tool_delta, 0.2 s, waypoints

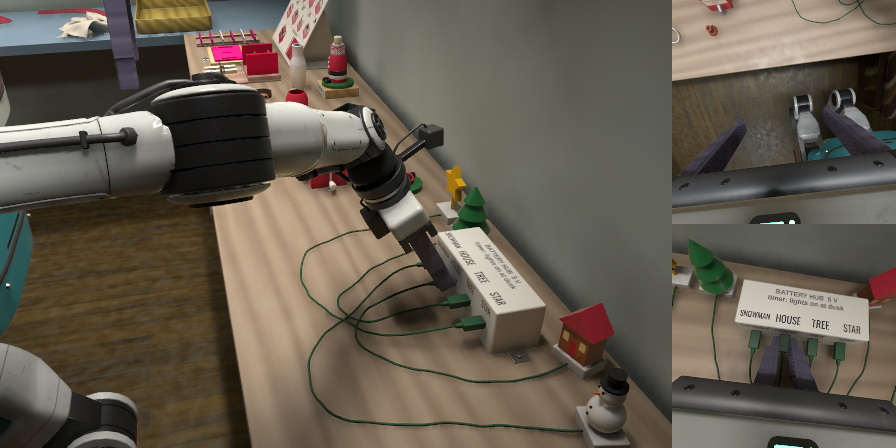R 146 521 727, 49 86 12, 24 0 -97, 15. L -294 269 885, 0 100 0, 26 0 -97, 128. Base. Camera 568, 0 51 86, 100 0 0

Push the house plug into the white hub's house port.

R498500499500500500517 L500500500
